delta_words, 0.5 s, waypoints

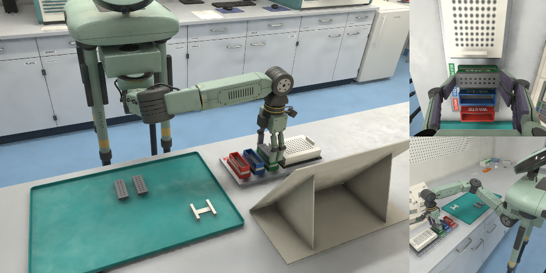R 227 631 910, 0 100 0, 39 0 -92, 84. Base. Camera 1600, 1 54 84, 100 -3 0

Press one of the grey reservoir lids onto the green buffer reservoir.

R down 1 near 1 tipaway 0 open 14 B499500500
